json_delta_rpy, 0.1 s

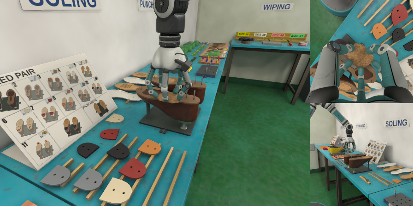R 517 -138 976, 0 -1 -100, 99 -15 0, 61, tips 0 -40 146, 31 -10 146, 24 32 146, -21 29 146, -32 -10 146. Base. Camera 356 332 1209, 36 -80 -48, -92 -40 -1

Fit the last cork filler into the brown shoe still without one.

{"arm": {"position": {"x": 17.4, "y": -12.8, "z": -2.0}, "rotation": {"roll": 0.0, "pitch": 0.0, "yaw": 0.4}, "grip": 0.29}}
